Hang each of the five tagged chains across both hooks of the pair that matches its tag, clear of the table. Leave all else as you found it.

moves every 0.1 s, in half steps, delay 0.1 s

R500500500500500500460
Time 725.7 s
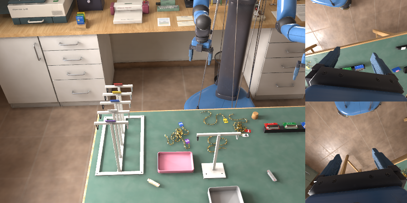C541 R562736596500600500591500459094e571699673 L682730540500600500592500460094e674695616

R504502498500506500460
R508506494498516500460
R511510489498528500500
R517516487502540500500
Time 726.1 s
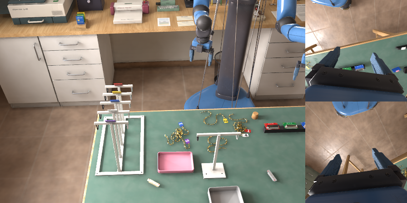C541 R564738595500600500584500445094e571699672 L682730540500600500592500460094e674695616

R521518485504548500500
R523520481502554500500
R525522479500558500500
R525522481500558500460
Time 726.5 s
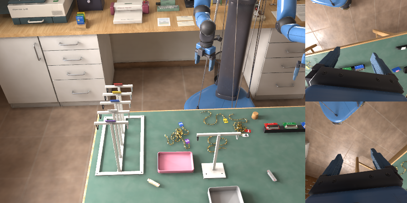C541 R569742591500600502558501419071e572698668 L682730540500600500592500460094e674695616

R525522481502558502460
R525522481502558502467
R523520481500554500500
R521518483500548500500
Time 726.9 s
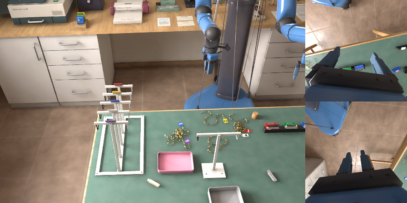C541 R574747586500600503518503402024e573697664 L682730540500600500592500460094e674695616

R517514485500538502500
R511508489500528502500
R506504496500516500500
R502502500
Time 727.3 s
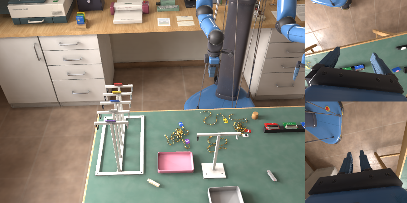C541 R577749584500600504496504400024e574696661 L682730540500600500592500460094e674695616

hold
hold
hold
B503497503
B507493508
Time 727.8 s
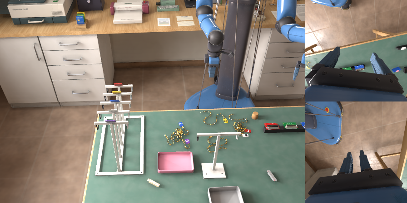C541 R577749583500600504496504400024e573696661 L682730540500600500592500460094e674695616

B512488512
B517484517
B522480521
B525477525
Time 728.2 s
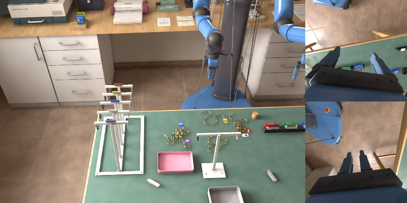C541 R573749577499600503501503400024e566696654 L681730539500600500594500465094e669695614

R498502498500502500500 B528474529
R500500500 B531472532
B533470534
B535468536
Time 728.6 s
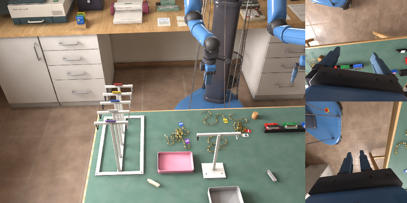C541 R567749563499600503511503401024e553696641 L678730536500600500597500475094e659695611

B536467536
B536467536
B536467537
B535468536
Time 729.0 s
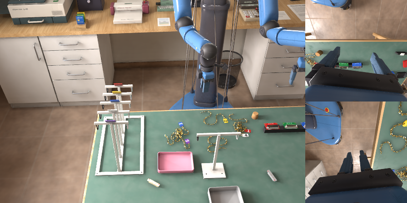C541 R562749549499600503521504402024e539696623 L675730534500600500599500485094e648695605

B533470533
B530473531
B527475528
B524478524
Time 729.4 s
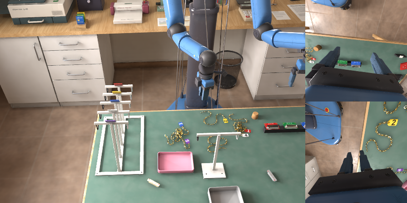C541 R559750535499600503531504405024e529696607 L673730531500600500600500495094e639695600

B520481520
B516485516
B511489512
R502498502 B506494507
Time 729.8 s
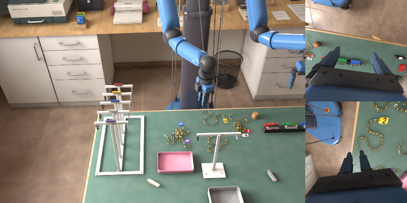C541 R558750527498600503535504407024e524696598 L672730529500600500600500500094e635695596

hold
L502498504
hold
hold
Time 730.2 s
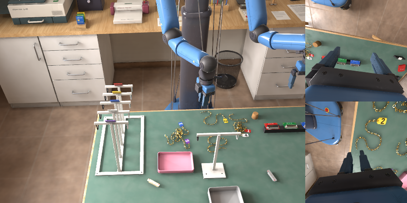C541 R559749528498600503536503407024e524696597 L673730530500600500600500500094e635695596

hold
R498518498498500498497
R500536500498502498500
R500544500496502498500
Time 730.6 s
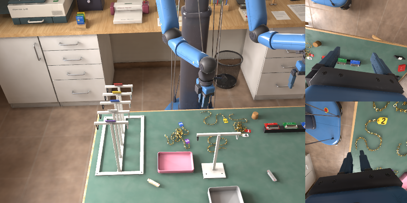C541 R558755527499600502535502406024e524696598 L672730529500600500600500500094e635695596

R500546500496502498500
R500540500
R500532500498502498500
R500528498
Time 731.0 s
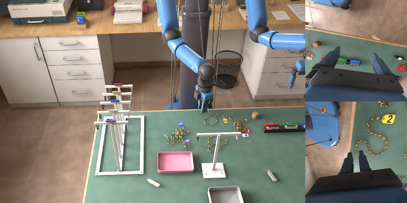C541 R559762527500600501534501406021e523696598 L672730530500600500600500500094e635695596

R500526500
R500514500
hold
R500502502500500500479
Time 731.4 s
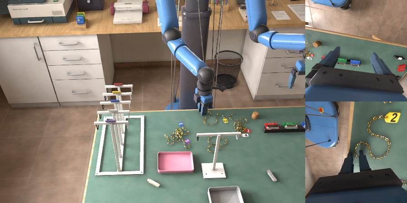C541 R558766527500600500534500406021e523696598 L672730530500600500600500500094e635695596

hold
hold
hold
hold
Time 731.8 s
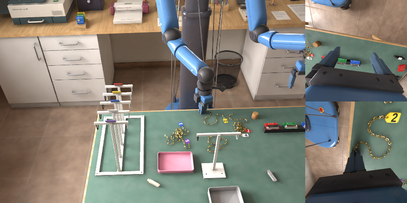C541 R558766527500600500534500406004e523696598 L672730530500600500600500500094e635695596

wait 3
R498492500
R496480498
R500466496498500500500
R504454494496502500500
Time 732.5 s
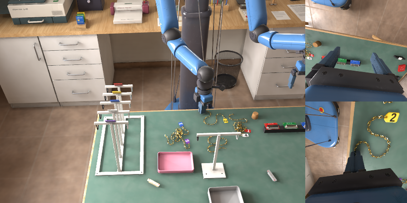C541 R558763527500600500534500406004e523696599 L672730530500600500600500500094e635695596

R506444494494502500500
R508438492494504500500
R509428489492504500500
R509416487488504499500
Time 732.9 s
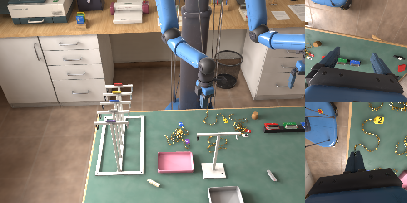C541 R560747525500600494531494405004e523697599 L672730530500600500600500500094e635695596

R511408485484504497500
R515402483480504495500
R515398481476506493500
R515396481474506494500
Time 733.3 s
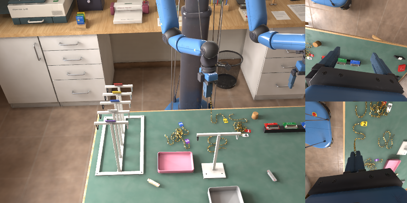C541 R562729521503598481528481406004e524696599 L672730530500600500600500500094e635695596

R517396479471506492500
R517396479471504490500
R517396479471504490500
R517394479469504490500
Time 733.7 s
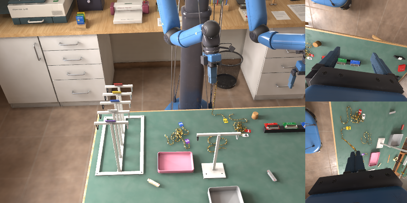C541 R566705517508591460522459412004e527695598 L672730530500600500600500500094e635695596

R511394477469506488500
R501398478471506490500
R481414481476506493500
R461430482478506495500
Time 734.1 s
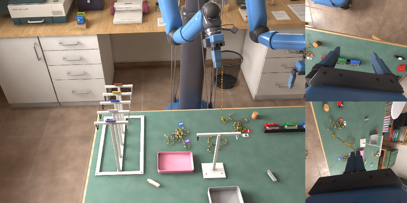C541 R567682512513579440515439422004e530694594 L672730530500600500600500500094e635695596

R449444483482506497500
R443454483486508499500
R431462484488508501500
R419470485490508503500
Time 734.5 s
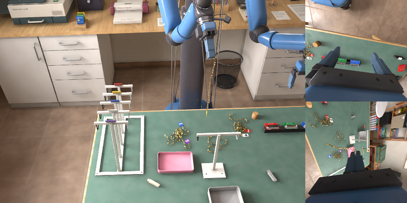C541 R555671509511570430510429430004e526693592 L672730530500600500600500500094e635695596

R405482485494508502500
R397496486498508504500
R393502488498508504500
R395502488498508502500
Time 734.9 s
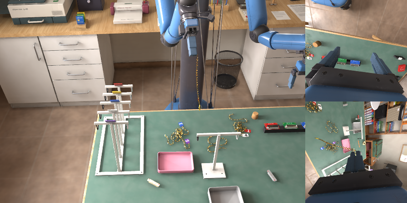C541 R534668505505568427507427432004e518694591 L672730530500600500600500500094e635695596

R395502488498506502500
R397504490498506500500
R397504490496506500500
R399502488496506500500
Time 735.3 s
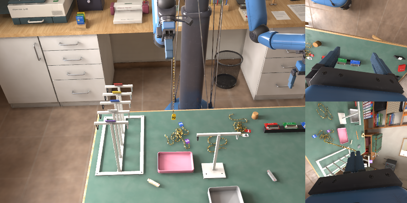C541 R510668503502567425505425434004e509695592 L672730530500600500600500500094e635695596

R409500489498506498500
R419500491498504498500
R432502494496504498500
R444502495
